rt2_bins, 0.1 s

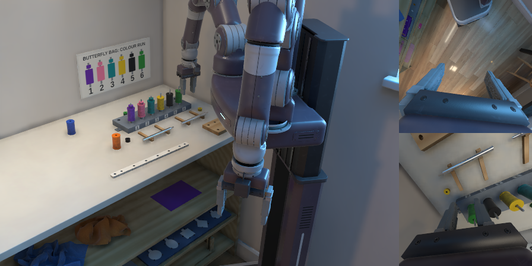R 125 -616 911, 2 -4 -100, 93 36 0, 40. L 182 402 1039, 0 -1 -100, -87 50 0, 94. Base. Camera 471 1184 1704, -19 -85 -48, -98 20 4

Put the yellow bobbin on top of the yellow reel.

0 115 124 117 130 129 122 146 128 128 128 128 128 128 0 128 128 128
